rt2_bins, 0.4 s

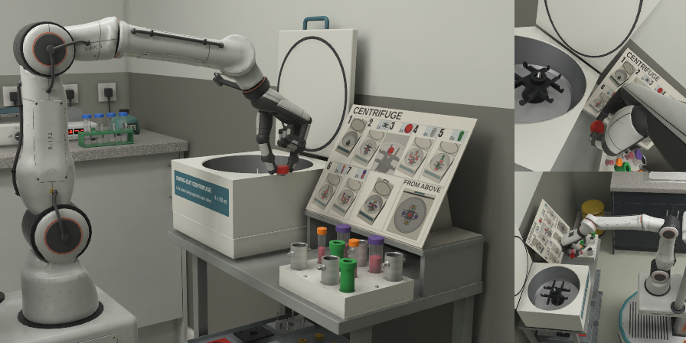R 601 -25 239, 0 -1 -100, 100 -6 0, 13, tips 22 43 176, 22 90 178, 10 64 89, -14 60 80, -31 59 73. Base. Camera -341 -1316 531, 55 81 -19, 83 -56 0

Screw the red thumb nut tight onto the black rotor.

0 152 196 143 128 128 172 255 128 128 128 128 128 128 128 128 128 128 128 128 128 128 128 128 128 128
